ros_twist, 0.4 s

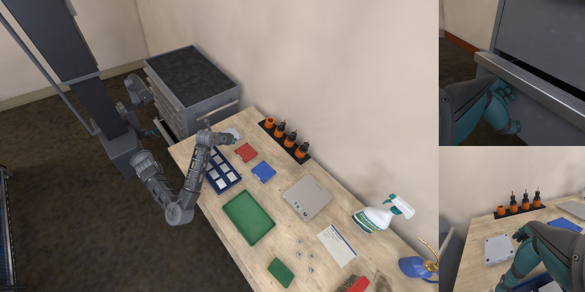R 456 -362 1009, 28 52 -80, 82 -57 -9, 96, tips 15 -12 123, 21 106 124, 4 106 125, -13 107 122. L 334 470 272, 55 -57 -61, -71 -70 1, 47, tips 15 -16 124, 24 -78 125, 6 -78 125, -10 -40 67. Base. Camera 17 -839 1846, 38 43 -82, 79 -61 5

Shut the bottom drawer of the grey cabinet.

right_twist: {linear: {x: 0.000, y: 0.000, z: 0.000}, angular: {x: 0.00, y: 0.00, z: 0.00}}
right_gripper: {position: 0.096}
right_thumb: {thumb_x: 0.000, thumb_y: 0.000, thumb_z: 0.000}
right_index: {index_x: 0.000, index_y: 0.000, index_z: 0.000}
right_middle: {middle_x: 0.000, middle_y: 0.000, middle_z: 0.000}
right_ring: {ring_x: 0.000, ring_y: 0.000, ring_z: 0.000}
left_twist: {linear: {x: 0.089, y: -0.001, z: 0.002}, angular: {x: 0.00, y: 0.00, z: 0.00}}
left_gripper: {position: 0.051}
left_thumb: {thumb_x: 0.000, thumb_y: 0.000, thumb_z: 0.000}
left_index: {index_x: 0.000, index_y: 0.000, index_z: 0.000}
left_middle: {middle_x: 0.000, middle_y: 0.000, middle_z: 0.000}
left_ring: {ring_x: 0.000, ring_y: 0.000, ring_z: 0.000}
cmd_vel: {linear: {x: 0.000, y: 0.000}, angular: {z: 0.000}}
